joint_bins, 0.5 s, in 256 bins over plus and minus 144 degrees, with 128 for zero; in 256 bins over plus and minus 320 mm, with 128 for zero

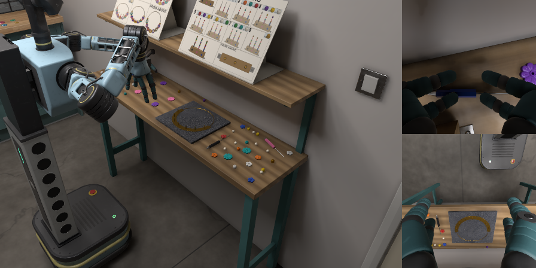R joints 65 110 -28 136 125 -109 -54, 251 -351 1071, 0 0 -100, 0 100 0, 112, tips 19 -66 131, 19 66 131, -19 66 131, -19 -66 131. L joints 72 35 -83 72 -118 53 -60, 672 182 817, 52 -12 -85, -23 -97 0, 30, tips 19 23 109, 19 -23 109, -19 -23 109, -19 23 109. Torso joints 633. Base. Camera -363 -1364 1706, 55 60 -58, 74 -67 1

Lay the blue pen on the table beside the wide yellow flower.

128 128 128 128 128 128 128 255 128 128 128 128 128 128 128 128 128 128 128 128 128 127 128 128 128 129 129 69 128 128 128 128 128 128 128 128 128 128 128 128 128 128 128 128
